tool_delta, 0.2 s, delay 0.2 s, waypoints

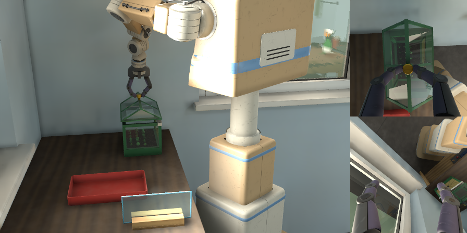R 336 268 1827, 0 100 0, -66 0 -75, 126, tips 0 -74 146, 0 74 147. L -160 498 1675, -5 95 29, 99 0 14, 17, tips 0 15 146, 0 -18 146. Base. Camera 1490, 0 34 94, 100 1 0

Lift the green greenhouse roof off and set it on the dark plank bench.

L473433450504500486485t500475487i500536479 B500500500
